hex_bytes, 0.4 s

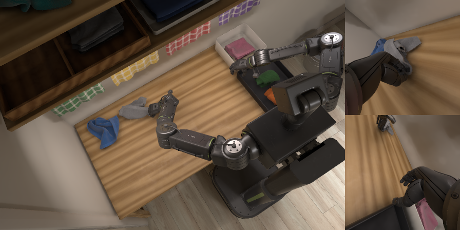R 231 1352 762, 0 100 0, -95 0 32, 44, tips 13 11 104, 18 67 105, 3 68 106, -10 68 102, -23 69 92. L -242 1470 605, -5 100 0, 100 5 -4, 2, tips 13 -35 102, 18 -49 104, 4 -50 104, -10 -48 102, -23 -49 92. Base. Camera 2288, -9 93 36, 100 10 0

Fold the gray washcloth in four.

80080080080080080073A8008008008008008008008008008008008008008008007C18BC6DE8368058E9FFF8047ED80480580D7F97FF8178078008178007FF818800800800800
